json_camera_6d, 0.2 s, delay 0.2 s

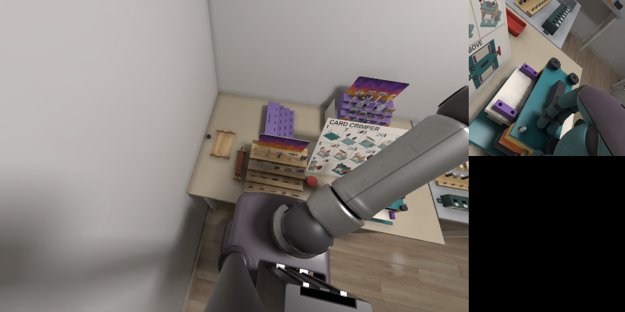R 584 174 767, 0 43 90, 98 17 -8, 27, tips 14 25 124, 24 67 125, 6 67 125, -10 41 66, -21 39 60. Base. Camera 881, 0 -43 -90
{"arm": {"position": [0.584, 0.174, 0.767], "rotation": [0.192, -0.888, 0.418, 0.981, 0.174, -0.082], "gripper": 0.027, "thumb": [0.014, 0.025, 0.124], "index": [0.024, 0.067, 0.125], "middle": [0.006, 0.067, 0.125], "ring": [-0.010, 0.041, 0.066], "little": [-0.021, 0.039, 0.060]}, "base": [0.000, 0.000, 0.000]}

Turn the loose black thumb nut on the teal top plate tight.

{"arm": {"position": [0.577, 0.193, 0.758], "rotation": [0.193, -0.888, 0.417, 0.981, 0.174, -0.082], "gripper": 0.025, "thumb": [0.015, 0.029, 0.124], "index": [0.024, 0.065, 0.125], "middle": [0.006, 0.069, 0.125], "ring": [-0.010, 0.041, 0.066], "little": [-0.022, 0.039, 0.059]}, "base": [0.000, 0.000, 0.000]}
